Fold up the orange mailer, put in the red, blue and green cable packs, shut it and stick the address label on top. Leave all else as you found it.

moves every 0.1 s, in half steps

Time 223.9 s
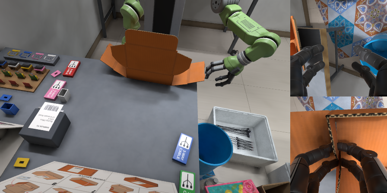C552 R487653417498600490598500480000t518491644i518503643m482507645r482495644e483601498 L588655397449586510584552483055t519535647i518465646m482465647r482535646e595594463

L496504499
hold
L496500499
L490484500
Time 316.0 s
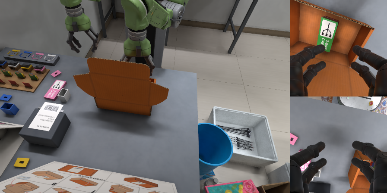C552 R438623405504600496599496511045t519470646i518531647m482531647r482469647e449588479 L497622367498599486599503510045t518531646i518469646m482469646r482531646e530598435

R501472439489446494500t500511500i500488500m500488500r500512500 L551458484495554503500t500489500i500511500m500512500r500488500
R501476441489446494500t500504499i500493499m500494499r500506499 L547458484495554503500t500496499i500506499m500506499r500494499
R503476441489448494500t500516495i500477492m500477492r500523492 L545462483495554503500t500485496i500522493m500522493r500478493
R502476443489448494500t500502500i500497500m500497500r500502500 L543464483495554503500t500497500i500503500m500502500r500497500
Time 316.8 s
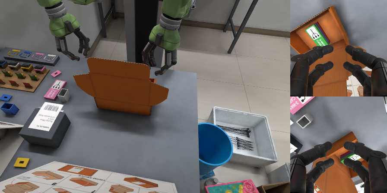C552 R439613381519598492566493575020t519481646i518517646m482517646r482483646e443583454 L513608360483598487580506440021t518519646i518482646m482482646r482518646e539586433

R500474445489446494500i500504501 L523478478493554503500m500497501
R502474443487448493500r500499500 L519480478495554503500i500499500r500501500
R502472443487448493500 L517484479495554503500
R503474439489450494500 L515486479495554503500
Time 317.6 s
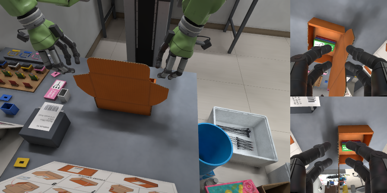C552 R441603353531595497514499599026t519479647i518521647m482521647r482479646e437570427 L519601349470596500508502400026t518521647i518479647m482479647r482521647e544571422

L518504465495546503500
L520512457495536503500
L515512469496520501500
R500504500500500500500 L507508487
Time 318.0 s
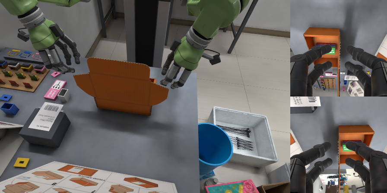C552 R441603354531595495514500599026t519479647i518521647m482521647r482479646e437571427 L522603342470595505486501401026t518521647i518479647m482479647r482521647e545566413

hold
hold
hold
Re502470509 Le500478502
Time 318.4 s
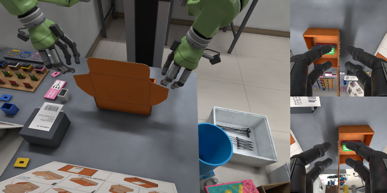C552 R441603354531595496514500599026t519479647i518521647m482521647r482479646e437571427 L523603342470595504486500401026t518521647i518479647m482479647r482521647e545566413

Re502472509 Le502480502
hold
R504510501 L497512503
R510532502 L491532504
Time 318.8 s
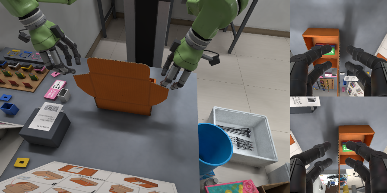C552 R441604354531595496514500599026t519479647i518521647m482521647r482479646e438568428 L522604342470595504486500401026t518521647i518479647m482479647r482521647e545565414

R515546499 L485546503
R516552500 L485550503
R516552500 L485550505
R516550500 L485550505
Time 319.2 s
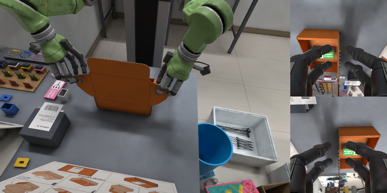C552 R445615353531595496514500599026t519479647i518521647m482521647r482479646e439575429 L519615343470595504486500401026t518521647i518479647m482479647r482521647e544571415

R512540501 L489540506
R506520501
L500506502
R502500502
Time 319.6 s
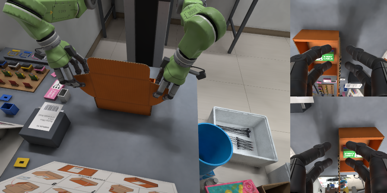C552 R446619353531595496514500599026t519479647i518521647m482521647r482479646e440579429 L518619343470595504486500401026t518521647i518479647m482479647r482521647e543575416

Rt500505500i500495500m500495500r500505500 Lt500494500i500505500m500505500r500495500
hold
Rt500505500i500495500m500495500 Lt500494500i500505500m500506500r500495500
Rt500505500i500495500m500495500r500505500 L500500502t500494500i500505500m500506500r500495500
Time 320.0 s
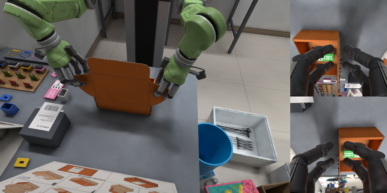C552 R446619353531595496514500599016t519484647i518516647m482516647r482484646e440579429 L518619343470595504486500401015t518515647i518484647m482484647r482516647e543575416

Rt500505500i500495500m500495500r500505500 Lt500494500i500505500m500506500r500495500
Rt500505500i500495500m500495500r500505500 Lt500494500i500505500m500506500r500495500
Rt500505500i500495500m500495500r500505500 Lt500494500i500505500m500506500r500495500
Rt500505500i500495500m500495500r500505500 Lt500494500i500505500m500506500r500495500
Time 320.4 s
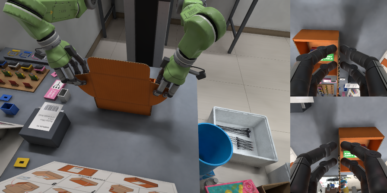C552 R446619353531595496514500599004t519491647i518511647m482510647r482489647e440579429 L518618343470595504486500401002t518508647i518489647m482491647r482511647e543575416

Rt500505500i500495500m500495500r500505500 Li500505500m500506500r500494500
Rt500505500i500494500m500494500r500505500 Lt500499499i500506500m500501499r500494500
Rt500504498i500494497m500494497r500505498 Lt500493497i500508497m500509496r500493497
Rt500512493i500482490m500482490r500516491 Lt500484492i500519490m500520489r500481490
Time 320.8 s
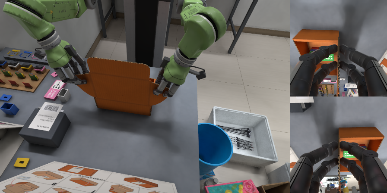C552 R446618353531595496514500599000t519493648i518509648m482508648r482492647e440579429 L518618343470595504486500401000t518507647i518492648m482492647r482508648e543575416

Rt500520488i500472482m500472482r500527483 Lt500477486i500529481m500530481r500471481
Rt500522487i500469481m500469481r500529481 Lt500476486i500531480m500532480r500470481
Ri500470481m500470481 Lt500477486r500471481
Lt500478487
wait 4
L503500503
hold
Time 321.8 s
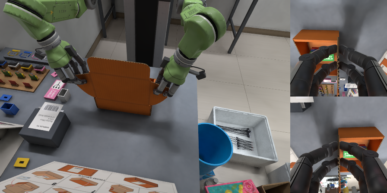C552 R446619353531595496514500599000t519494646i518507646m482507646r482494645e440579429 L518618343470595504486500401000t518505647i518492647m482494646r482506646e543575416

hold
hold
R502500511498520500500 L502502511500480502500
R506502518498542500500 L500502520498458502500
R511502525496550499500 L496500526498450502500
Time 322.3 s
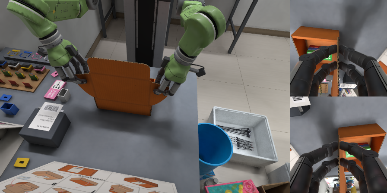C552 R446619354530595492524501597000t519494646i518507646m482507646r482494645e441581433 L518619344469595501496500400000t518505647i518493646m482494646r482506646e544578420

R511500525496550499500 L494500527497450503500
R514502521497552497500 L493502523497448503500
R515504518498552498500 L493504523497448503500
R514504519498550498500 L491504523498450502500
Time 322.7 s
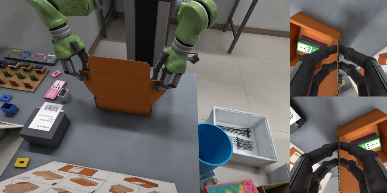C552 R448619358524594478561503579000t519494646i518507646m482507646r482494645e444586444 L517619349471594485537497407000t518505647i518493646m482494646r482506646e543587430

R514502519497550497500 L491502523497450503500
R514502519497552497500 L489502522497448503500
R517504516497552497500 L489504522497448505500
R517504514495550497500i500471482r500527483 L488506518497448505500
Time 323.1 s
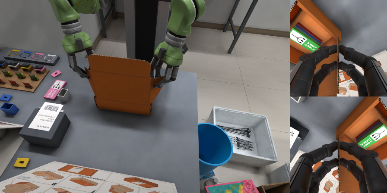C552 R451619361515593468586503551000t519494646i518507646m482507646r482494645e447590453 L515619353477593473568496427000t518505647i518493646m482494646r482506646e542593438

R518504510495550497500 L484506515497450505500
R518504510495550495500 L482504515497450505500
R521504509493550494500 L482504515496450507500
R520504511493550494500 L482506515494450507500
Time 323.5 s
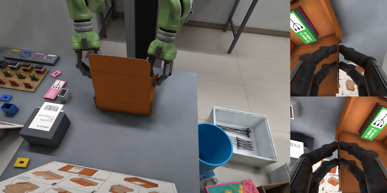C552 R455620363505592461598502517000t519494646i518507646m482507646r482494645e450592459 L512619355485592464590497456000t518505647i518493646m482494646r482506646e541597444

R520504511495552495500 L482506515494448507500
R521504509495552495500 L482504515494448507500
R520508511491548496500 L484508517492452507500
R514518519478530499500 L493520523480470508500
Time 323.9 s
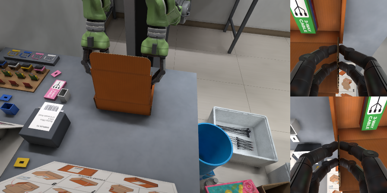C552 R458620364494590457599499484000t519494646i518507646m482507646r482494645e452592463 L509620357495590457599500488000t518505647i518493646m482494646r482506646e539600448

R508528530463510502500e496520544 L501530533463490508500e537542592
R506536540456502507500 L506536540456500507500
R504538540451500508500 L506540536454500506500
R503540533452498506500 L506542530453500508500
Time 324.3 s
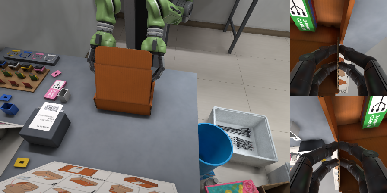C552 R460626371487573433597496476000t519494646i518507646m482507646r482494645e449600484 L509625364494573432600504496000t518505647i518493646m482493646r482506646e548609468

R503544525454498506500 L507546526453500508500
R501546525453500508500 L507548524454500506500
R503542523456500507500 L506546520456500507500i500531480m500531481r500473483
R503530515471498504500 L503534513470502506500
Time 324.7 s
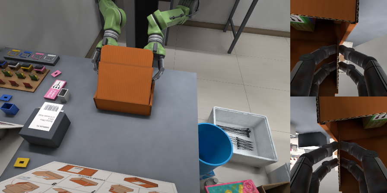C552 R460632375484550415597493478000t519494646i518507646m482507646r482494645e442605501 L510632368492550414600506494000t518505647i518493646m482493646r482506646e561612485

hold
hold
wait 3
R502504498
hold
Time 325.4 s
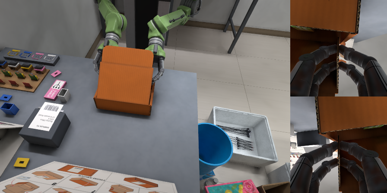C552 R460634376485542411598492480000t519494646i518507646m482507646r482494645e441606503 L510634369490542410599508493000t518505647i518493646m482493646r482506646e563612487

hold
R500502498
hold
Rt500517491i500477488m500477488r500521489
Rt500506498i500492497m500492497r500508497
Rt500499500i500501500m500501500r500499500
Rt500499500
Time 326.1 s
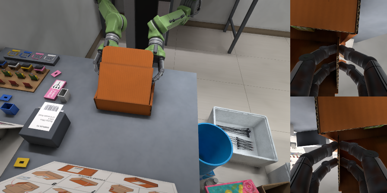C552 R460634376485542411598492479000t519493647i518507646m482507646r482493646e441606503 L510634369490542410599508493000t518505647i518493646m482493646r482506646e563612487

Rt500499499i500502499m500501499r500499499
Rt500499499i500502499m500502499r500499499
Rt500495499i500506500m500506500r500495500 L500504500
Rt500492500i500506501m500507501r500492501
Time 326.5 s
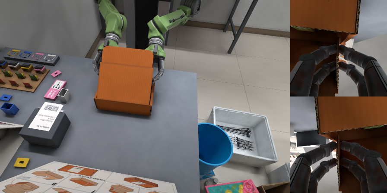C552 R460634376485542411598492479003t519490646i518510646m482509646r482491646e441606503 L510634369490542410599508493000t518505647i518493646m482493646r482506646e563612487

Rt500493500i500505501r500492501
Rt500495500r500496501
R501500504t500499499i500501500m500501500r500501500
R505492526t500502500r500502500
